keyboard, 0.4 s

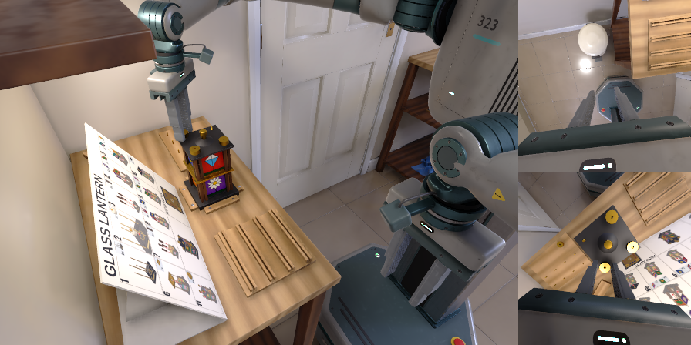R -193 436 654, 0 100 0, -27 0 -96, 32. L 224 451 251, 0 100 0, -50 0 86, 46. Base. Camera 630, 0 66 75, 100 1 0

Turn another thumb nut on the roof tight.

R> a1 f1 w1 q47 j1
